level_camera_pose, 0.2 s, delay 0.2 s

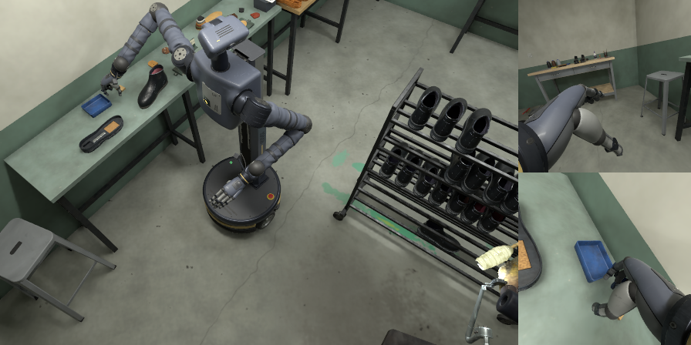R -799 1350 1350, -2 100 0, -100 -2 1, 35, tips 15 12 124, 15 80 125, 6 44 75, -10 41 65, -22 40 59. L -197 1414 757, -65 76 -8, 42 44 79, 96, tips 15 12 123, 21 -106 124, 4 -106 125, -13 -107 122, -28 -104 102. Base. Camera 2283, 0 85 53, 100 1 0
R300837587498600500400498501035t500500500i500500500m500500500r500500500l500500500 L451854439435576492542544579096t500500500i500500500m500500500r500500500l500500500 B500500500

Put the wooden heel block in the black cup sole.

R299839608499600500409499542035r500500499
